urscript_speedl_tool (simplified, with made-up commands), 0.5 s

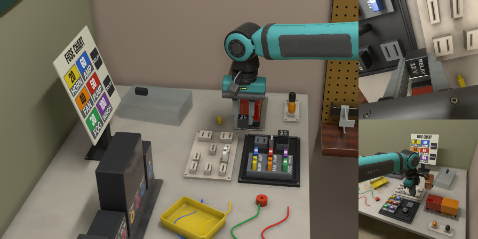R 139 779 1308, -1 100 0, -98 -1 19, 28. Base. Camera 864, -2 51 86, 100 4 0

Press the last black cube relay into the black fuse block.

speedl(in_tool([0.005, -0.048, 0.037, 0.00, 0.00, 0.00]), a=5)
rq_move(254)
set_base([0.000, 0.000, 0.000])
